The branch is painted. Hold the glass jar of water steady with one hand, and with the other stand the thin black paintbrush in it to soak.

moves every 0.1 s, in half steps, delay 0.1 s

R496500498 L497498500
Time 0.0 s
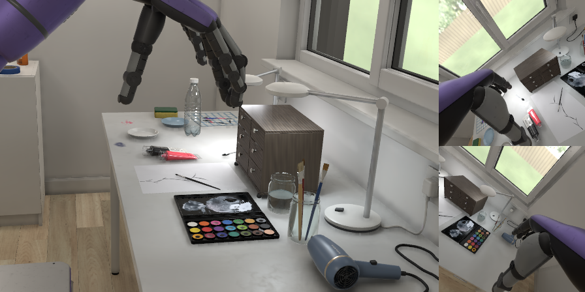C518 R482562519500600500597500525168t526482716i537682718m507683719r478684713l451681680e372569463 L463572687500600500403500474168t526519716i537318718m507317719r478316713l451319680e398505796

hold
Ri502500500m501500500r500482502l500496502
Ri503500500m502500500r501428488l503461511
Ri504500500m503500500r503399448l510408492
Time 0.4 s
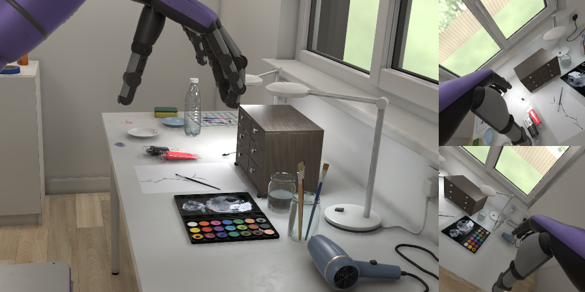C518 R482562519500600500597500525168t526482716i539682718m508683719r478649713l452666686e372569463 L463572687500600500403500475168t526519716i537318718m507317719r478316713l451319680e399505796

Rm503500500r504420408l513398442 L497498500
Rr504466429l508440422
Rr501495469l502487443
Rl500501480
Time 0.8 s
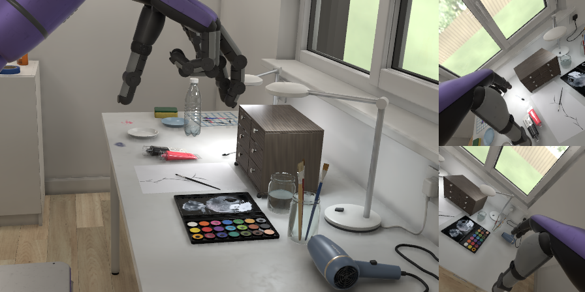C518 R482562519500600500597500525168t526481716i541682718m511683719r483569623l463566613e372569463 L463572687500600500403500475168t526519716i537318718m507317719r478316713l451319680e398505796

Rr500500496l501500496
Rl501501497 Li499500500m500503500
Rr500500496l501501497 Li497500500m500534497r500518502l500504502
Rr500500497 Li493500500m501575473r501572489l503539511
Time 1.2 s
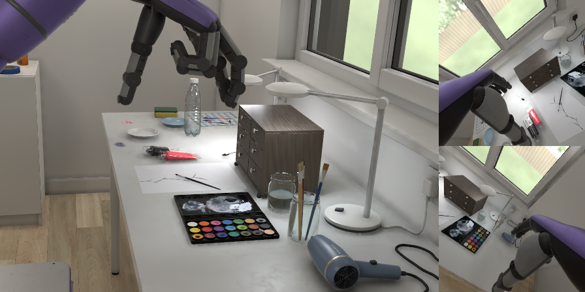C518 R482562519500600500597500525168t526481716i541682718m511683719r483569619l463567606e372569463 L463572687500600500403500475168t526518716i535318718m507330719r478322714l451321681e398505796

Rr500501497l500501498 Li492500499m503591434r503601448l510593492
Li494500499m503561428r504581408l512602442
Lm503524453r504534429l508559422
Lr501505469l502513444
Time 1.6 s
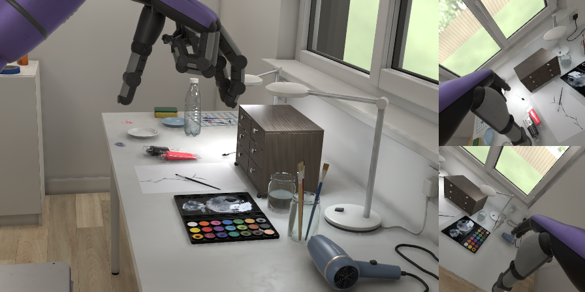C518 R482562519500600500597500525168t526481716i541682718m511683719r483570616l463568604e372569463 L463572687500600500403500474119t526519716i527323719m510423641r482431627l463435629e399505795

Lm500501490l501499481
Lm500500492r500500496
R500498503t500505501i500492501m500495500 L496502495499502498500t500495501i499504500r500499493l500498495
R512502513504498502500t500512502i500485501m500488500 L495520484501508494500t500489501i499511500l500498495
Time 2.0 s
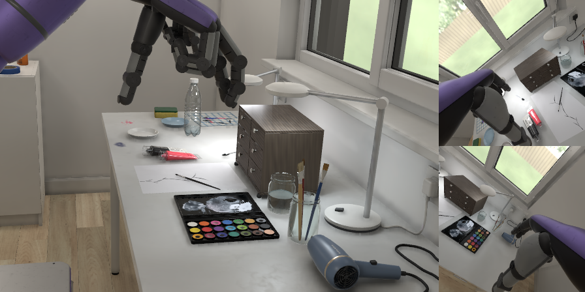C518 R482562519500600500597500525168t526483717i541679719m511682719r483570616l463568604e372569463 L463573687500600500403500475115t527517717i527327720m511424630r483431619l463433608e399505796

R530508527508496504500t500512501i500487500m500488500 L495542474503514490500t500484501
R547514540511494504500t500512500i500489500m500488500 L494564462504520485500t500487500i500504498
R550514543512494503500t500510500i500488500m500488500 L492570456502522483500t499488500i500508499e510550497
R534510532512498499500t500511500i500488500m500488500 L491554464502516486500t499487500i500511500e508536497
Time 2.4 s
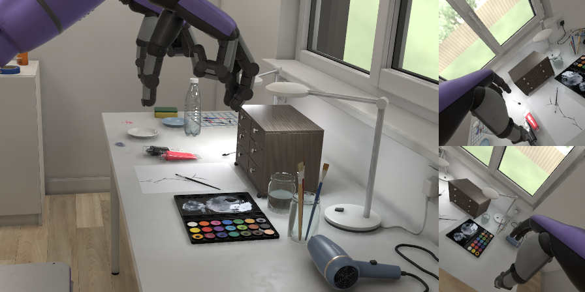C518 R491566528491599505595507530136t527500718i541660720m511664719r483570616l463568604e375553460 L463585679510599502401510489091t526498718i526338719m511424630r483430616l463432605e401511794

R519502518510500493500t500512500i500489500m500488500 L493532478500512490500t500487500i500512500
R514504515510502490500t500511500i500488500m500488500 L492524483498510494500t500488500i500512500
R516504515511502492500t500510500i500495500m500488500e513508508 L496520485498508494500t500489500i500512500
R514510515509500496500t500510500i500495500m500495500e515496506 L496524485499508496500t500490500i500512500
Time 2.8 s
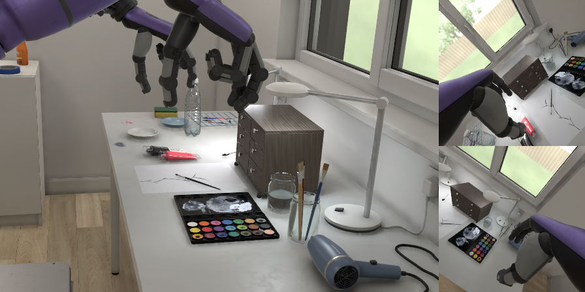C518 R496566532491599509595505531106t526514718i541646719m511648719r483570616l463568604e376549460 L463591675517599502401517497066t526482718i526355719m511424630r483430616l463432605e402514793

R514510509508500497500t500503500m500495500e522498509 L497524482499508496500t500490500i500512500
R513508508506500498500t500503500e531510514 L495526484501508494500t500491500i500512496
R521506514508500497500t500501500m500498500e541524522 L496534481498512491500t500491499i500512488
R528506521508498497500t500506500i500497500m500497500r500501496l501501497e549524526 L495540476499514488500t500491492i502512480
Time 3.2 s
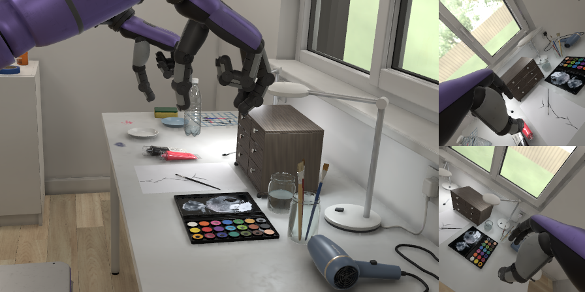C518 R501568535490599513595505532098t526519718i541643720m511643719r483570616l463568604e380549461 L463598671521598501402521504045t526470717i526373713m511424630r483430616l463432605e402518792

R532506526508498497500t500501500i500499500m500499500r500500499l501500500e557534532 L496544478502516489500t501491488i503511485
R538504527509498496500r500500501l500500501e563548540 L496546475499518488500t501494489i502510493
R551506534512496493500i500501500m500501500e573558550 L497562472498528484500t499499497i501510498
R565508544516496491500 L497580472498540477500t500497496i501512499
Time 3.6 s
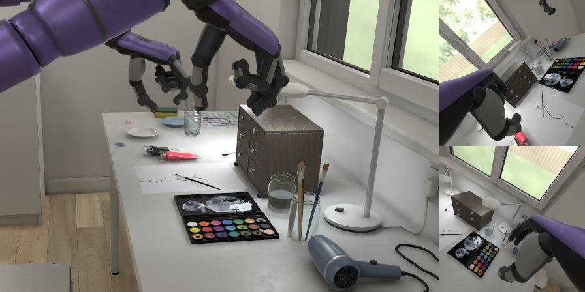C518 R510570542490598519593503536095t526521718i541642720m511642719r483570616l463569604e390556467 L464609665531595499407531520028t527460705i529387698m511424630r483430616l463432605e403525793

R574512549514496489500 L500580483494546475500t503487490i501506499e468578574
R573516550514496489500 L502566496490550477500t503487491i501505500
R562528553511494492500 L510548500492552483500t501491495i500504500
R555542554506492495500 L519542498497554492500t500496499e458522574
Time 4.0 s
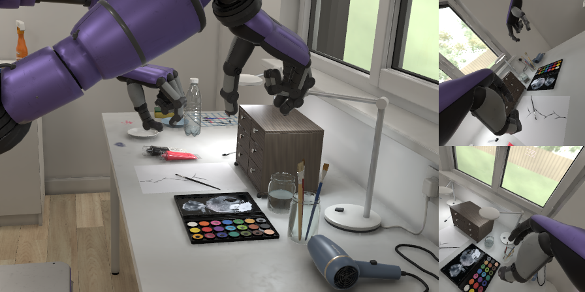C518 R526574554491595528591496541096t526521718i541642720m511643719r483570616l462569604e404565479 L466623662544589485427545551012t529448696i531395698m511424630r483430616l463432605e396537806

R552556556504492499500 L534532489502554499500t500496500e481480534
R546562555504492502500 L543524480505552504500t500494500e504452495
R540564557502492503500 L546514471509550506500t500495500i501501500m499499500e526424451
R536562555501490504500 L548506467512548506500t500495500
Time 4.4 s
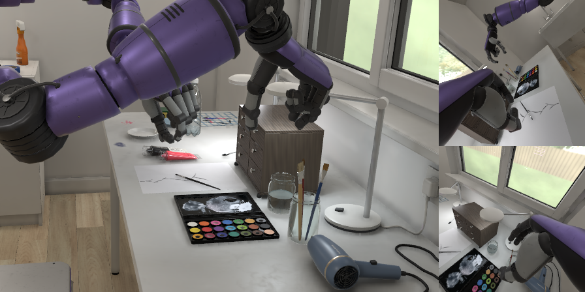C518 R537587566483594530587499549096t526521718i541642720m511643719r483570616l462569604e416572493 L474631656535590475454539580005t529442696i531396698m511424629r483430616l463432605e397524804

R532562553499490506500 L549502466515544506500t500500499i501502499m499500500r500500499l500500499
R530556547499492506500 L549498466516538505500t501498498i501505498m499500497r500499496l501500497
R525552546499494506500 L546498465518534504500t500501500i500501500m499500501r500499500l501500500e534450362
R525552546499494506500 L545500464521534504500t500498500i500502500m499500500r500500499l501500500e531486364
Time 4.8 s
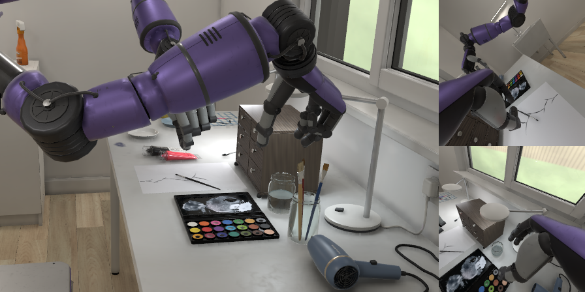C518 R543600577473592529582506557096t526521718i541642720m511643719r483570616l462569604e427574507 L483633648521595477483527595002t529440695i532399697m510424628r483429614l463431603e405505778

R526554548498492504500 L544506462522532503500t500499501i500498501m500500502r500500502l500500501e530522367
R524550542498492504500 L541508464520528503500m499500501l500500501e524546382
R519544536498494504500 L533510468517524502500e520568397
R517534532497496502500 L532506469514522499500i501499500
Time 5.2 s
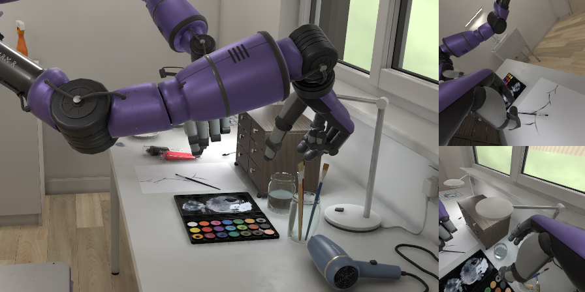C518 R549611586465589527577511563096t526521718i541642720m511643719r483570616l462569604e435574520 L492636642511598486508513599001t529439696i532397698m509424630r483430616l463431604e410510753

R512530529496496501500 L522512473513520498500e513590408
R510526523497496500500 L518516477510514497500i501500500m499500500e508592424
R509520518500498500500 L515520484509510498500e500590427
R509520518498498501500 L514518485509510498500e494596415
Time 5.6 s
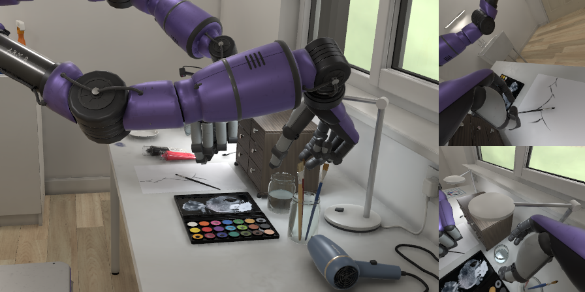C518 R551618591460588525574514566096t526521718i541642720m511643719r483570616l462569604e440572529 L497639637507599493523505597002t529439696i534397698m508424630r483430616l463431605e411525736

R509520518497498500500 L508520484509510498500e488600407
R508520521498498501500 L501528492506506498500e486592428
R506522521498496501500 L494536499e489582456
R502512513 L494524502i499500500e491560472
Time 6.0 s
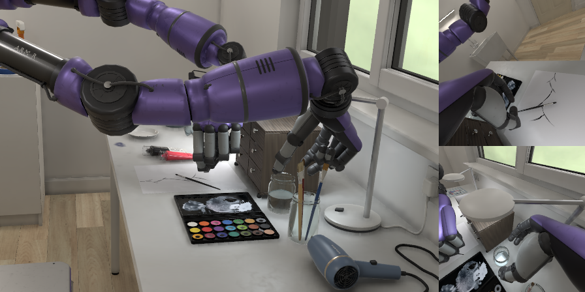C518 R554623596457587524571516568096t526521718i541642720m511643719r483570616l462569604e445569537 L498645635506600496529502596002t529439696i534397698m508424630r483430616l463431605e410537726

hold
R495494496 L493494500
hold
hold
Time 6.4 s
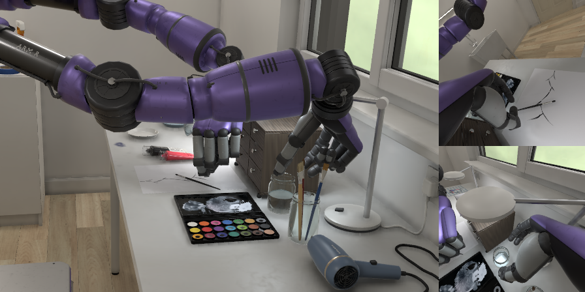C518 R554623596458588523572516568096t526521718i541642720m511643719r483570616l462569604e444569537 L498647635507600496528501596002t529439696i533397698m508424630r483430616l463431605e410537727

Li501500500
R493508500 L493506500
R488524504 L493520500e487578452
R488534507500502500500 L494528502e484590455
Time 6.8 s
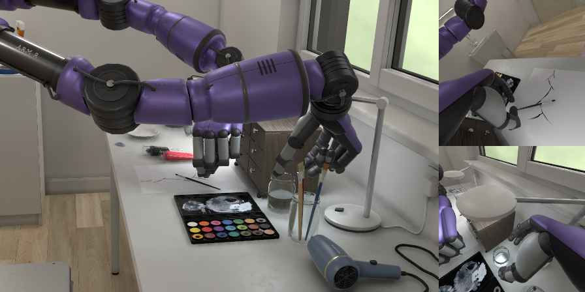C518 R553626596458588523572516568096t526521718i541642720m511643719r483570616l462569604e444571536 L499648635508600496528502596002t529439696i534397698m508424630r483430616l463431605e410541726

R489528506 L492526506500500500500i499500500e483578458
R490516503 L490514507e484562459
R490510503 L487506502e484556459
R491512504 L488506497e482558456
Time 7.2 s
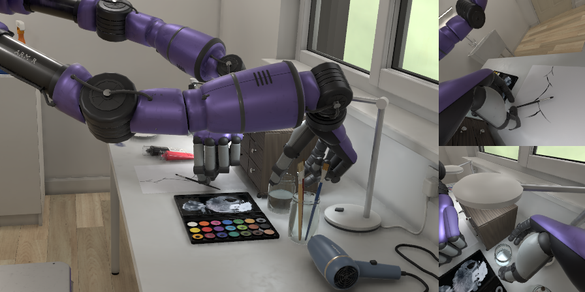C518 R552631597458588523572517567096t526521718i541642720m511643719r483570616l462569604e442575535 L499653635507600495528502596002t529439696i534397698m508424630r483430616l463431605e409550726

R491518504 L488512501e480560453
R486528505 L489514508e481550454
R480536507 L486514508e482534456
R479538508 L487508502
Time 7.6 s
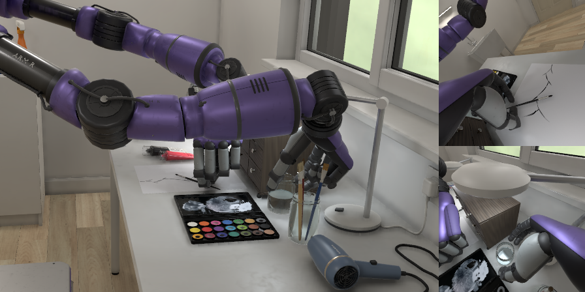C518 R549638599458588523572517567096t526521718i541642720m511643719r483570616l462569604e440579534 L499656636507600495528502596001t529439696i534397698m508424630r483430616l463431605e407559726

R485530506
R491516502 Li499499501m501499501
R494506502 Li498498501
Li498498501
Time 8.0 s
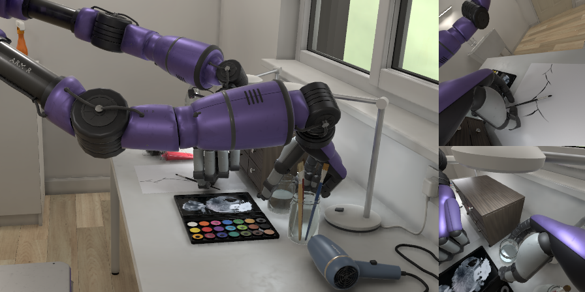C518 R547643600458588523572517567096t526521718i541642720m511643719r483570616l462569604e438583534 L499656636507600496528502596001t529439696i533398697m509424630r483430616l463431605e407559725

Li497498502
Li497498502
Li496498502m501500500
L490500503i496498502
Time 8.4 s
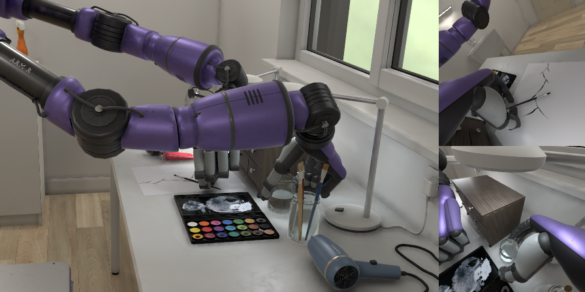C518 R547642600458588523572517567096t526521718i541642720m511643719r483570616l462569604e438582534 L499656636507600496528502596001t529439696i531398697m510424629r483430616l463431605e407559725

R497496500 Lm501499501
hold
R497496500
Li497497503
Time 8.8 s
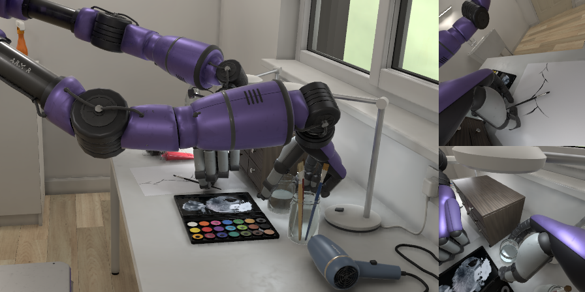C518 R547642600458588523572517567096t526521718i541642720m511643719r483570616l462569604e438582534 L499656636507600495528502596001t529439696i531398697m511424630r483430616l463431605e407559725

hold
Rt500505500i500495500m500495500 Lt500495500i499503502
Li500504501
R497498500t500505500i500495500m500495500 Lt500496500i501505500
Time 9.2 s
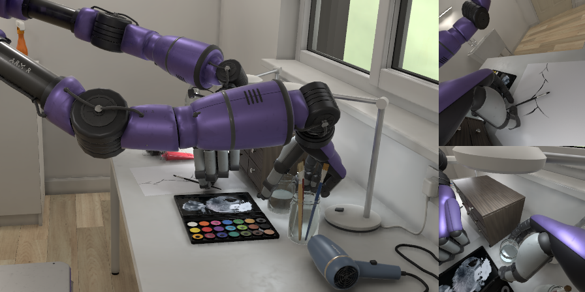C518 R547642600458588523572517567088t527524718i541638720m511639719r483570616l462569604e438582534 L499656635507600495528503596000t530435696i531400698m511424630r483430616l463431605e407559725

Rt500504500i500495500m500495500 Lt500497500i501505500
Rt500504500i500495500m500495500 Lt500497500
Rt500504500i500495500m500495500 Lt500497500i500504501
Rt500504500i500495500m500495500 Lt500496500
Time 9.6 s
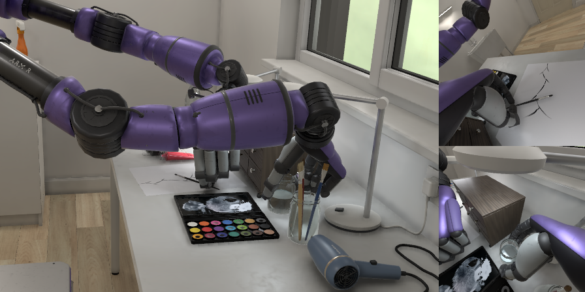C518 R547642600458588523572517567077t527529718i541632720m511633719r483570616l462569604e438583534 L499656635507600495528502596000t530431696i532405697m511424630r483430616l463431605e407559725

Rt499504500i500495500m500499500 Lt500496500i500503501
Rt499504500i500495500m500501500 Lt500495500i500504501
Rt500505500i500499500 Lt500495500
Rt500505500 Lt500498499i500501500m500500499l500500499
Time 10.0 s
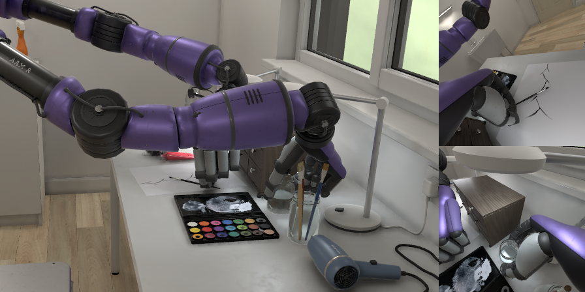C518 R547642600458588523572517567070t526534718i541628720m511632720r483570616l462569604e438582534 L499656635507600496528502596000t529428697i532407698m511424630r483430616l463431605e407559725

Rt500501500i500498500m500499500 Lt500494497i500504498m500500495r500499496l501500496
Rt500504499i500496499m500497499r500500497l501500498 Lm500501494r500500495l501499495
Rt500505499i500495499m500496499r500500495l501501495 Lm500501494r500500495l501499496
Rt500506499r500500495 Li501505499m500500494r500500495l501499496
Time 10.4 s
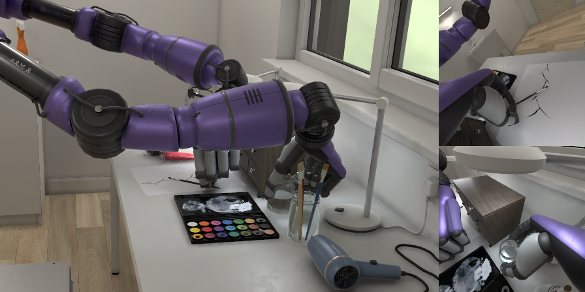C518 R547642600458588523572517567067t526535718i541627719m511630719r483570613l463569602e438583534 L499656635507600496528502596000t529428696i532407698m511424624r483429611l463431600e407559725

Rr500500495l501501496 Lm500500494r500499495l501499496
Rr500501495l501501496 Lm500500495r500499495l501499496
Rr500501495l501501496 Lm500500495r499499495l500499496
Rr500501495l500501496 Lm500499496r499499496l500499496
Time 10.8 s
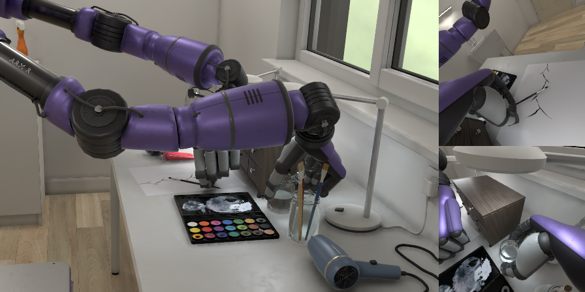C518 R547642600458588523572517567067t526535718i542627719m511630719r483571606l463571596e438583534 L499656635507600496528502596000t529428696i532407698m512424616r483429604l463429594e407559725

Rr499501495l500501496 Lm500498497r499498497l500499497
Lm500498498r500498498
Rr499502498l500501498 Lr500498498
Rt501509498i499494499m500496499r500503499 L490496507t501492496i501507497
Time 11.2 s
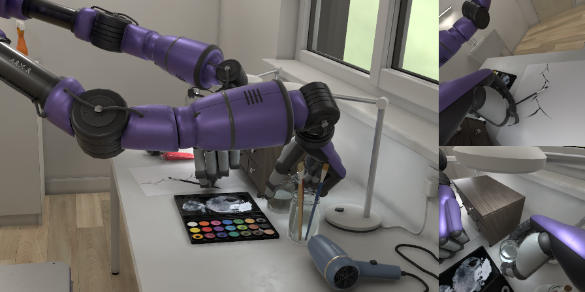C518 R547642600458588523572517567067t526535718i542627719m511630719r482572601l462572592e438583534 L499656635507600496528502596000t529428696i532407698m512422613r483427601l462428591e407559725

Rt501513498i499492499m500495499r500503498 L490488507t501489495i501510496m500500499
Rm500495499r500502498l501500499 L491480504m500500498r499499498l500499499
Ri499492499m500495499r499501497l500500498 L491472502m500500498
Rt502513498 L491466502t502491496i502508496
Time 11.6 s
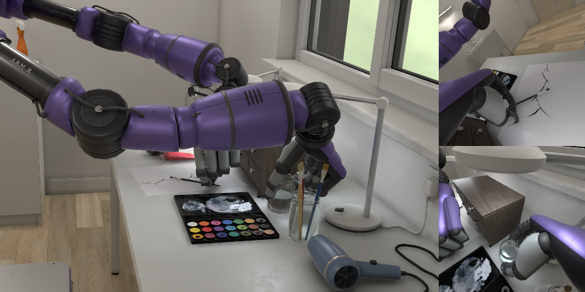C518 R547642600458588523572517567065t526536717i541627720m511629719r482575599l462573590e438583533 L499653636507600496528502596000t529427696i532408698m512422611r482426599l461427590e408557728

L492462503
L492452503r500499499
L493442500
L493452500
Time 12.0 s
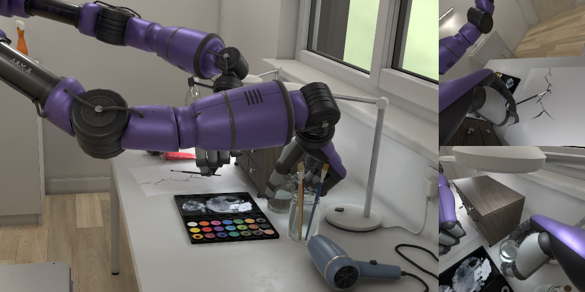C518 R547642600458588523572517567065t526536717i541627720m511629719r482574598l461573589e438583534 L499644635508600496528502596000t529427696i533408698m512422611r482425599l461427590e409552733

L492478503
hold
hold
Lt501490496i501508496m500499499r500499499l501500499
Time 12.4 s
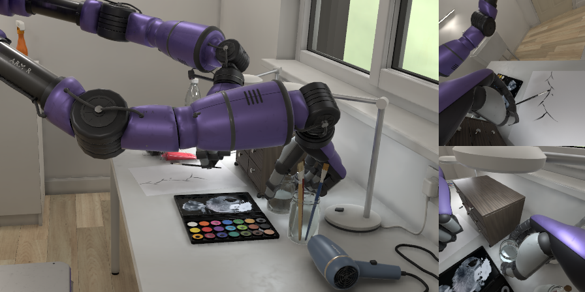C518 R547642600458588523572516567065t526536717i541627720m511629719r482574598l461573589e438583533 L499642636507600496528502596000t529427696i533408698m512422611r482425599l461427590e409551733

hold
hold
L492494503
hold
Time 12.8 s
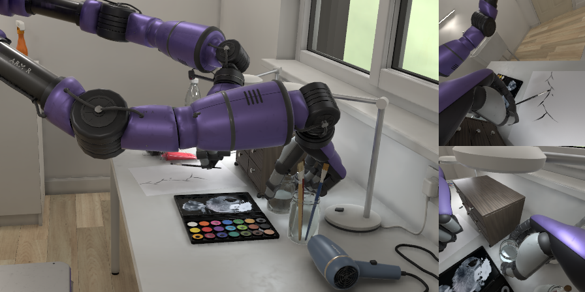C518 R547642600458588523572516567065t526536717i541627720m511629719r482574598l461573589e438583533 L499641636507600496528502596000t529427696i532408698m512421610r483424598l462427589e409551733

hold
hold
L498486491497500490500
L501474484494500479500
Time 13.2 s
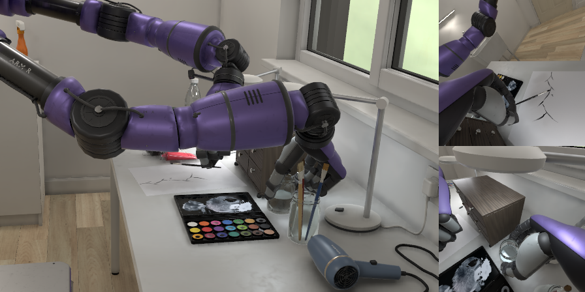C518 R547642600458588523572516567065t526536717i541627720m511629719r482574598l461573589e438583533 L499641635510599495528502596000t529427696i532408698m512421610r483424598l462427589e410551736

L502462479491502472500
L501456472486504465500
L502452466483504460500
L505446464480504457500
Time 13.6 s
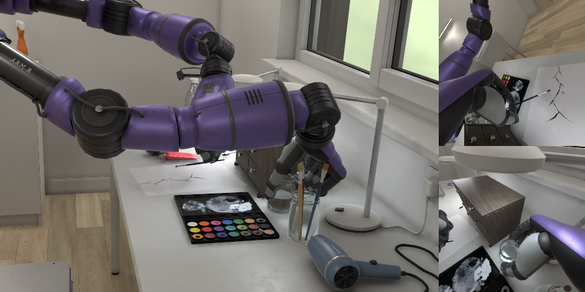C518 R547642600458588523572517568065t526536717i541627720m511629719r482574598l461573589e438582534 L502632628535593489530500596000t529427696i532408698m512421610r483424598l462427589e410547754

L506442461478506454500
L506440458478506451500
L508440457480506450500
L508438457483508450500
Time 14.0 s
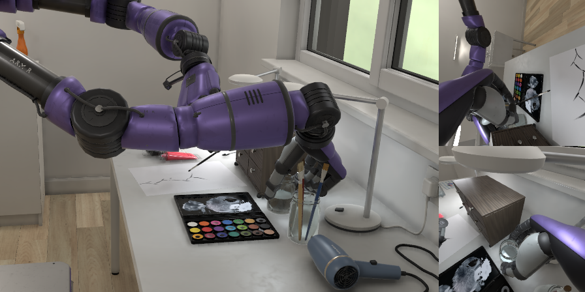C518 R547642600458588523572517567065t526536717i541627720m511629719r482574598l461573589e438582534 L507619618565572476532502595000t529427696i532408698m512421610r483424598l462427589e410543766

L504440459485510454500
L502442463487508460500e495540506
L500448467491506464500e493568500
L508450467494504465500e490588490
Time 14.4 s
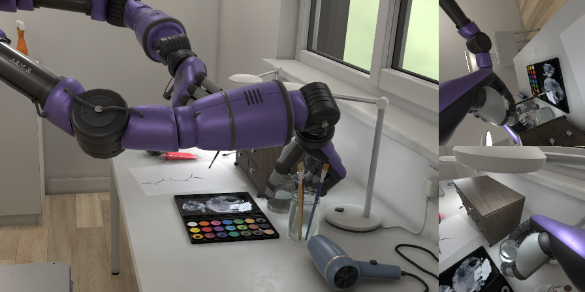C518 R547642600458588523572516567065t526536717i541627720m511629719r482574598l461573589e438583534 L511605610582547468537498593000t529427696i532408698m512421610r483424598l462427589e409547768

L522448463498504461500
L542454456500502457500
L558476447496500455500
L563500440494498455500
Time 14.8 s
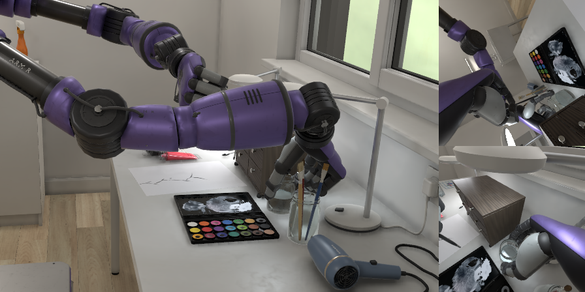C518 R547642600458588523572516567065t526536717i541627720m511629719r482574598l461573589e438583533 L522594601592521466537488592000t529427696i532408698m512421610r483424598l462427589e407562758

L562514443492496456500
L552516449491498462500
L536516461492498469500
L522508476493498478500
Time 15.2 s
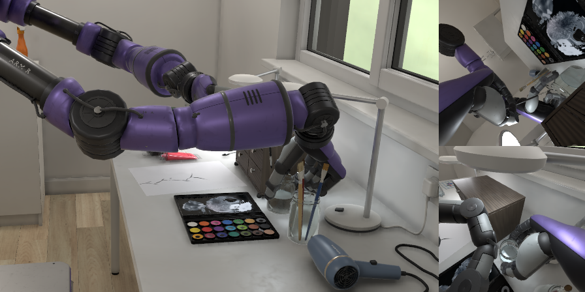C518 R547642600459588523572516567065t526536717i541627720m511629719r482574598l461573589e437583533 L535595590594496467532483593000t529427696i532408698m512421610r483424598l462427589e403577739

L504504489
hold
hold
hold
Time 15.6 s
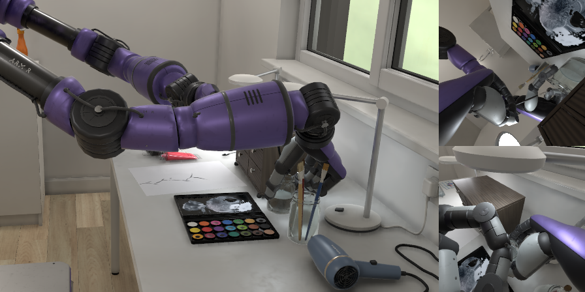C518 R547642600458588523572516567065t526536717i541627720m511629719r482574598l461573589e438582534 L537595589594490468530483594000t529427696i532408698m512421610r483424598l462427589e401580736

hold
hold
L489500496
hold
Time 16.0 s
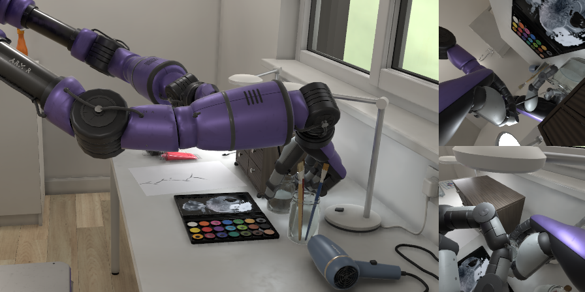C518 R547642600458588523572516567065t526536717i541627720m511629719r482574598l461573589e438582533 L537596588594491468530483594000t529427696i532408698m512421610r483424598l462427589e401581736

hold
hold
L493500498
L493502498
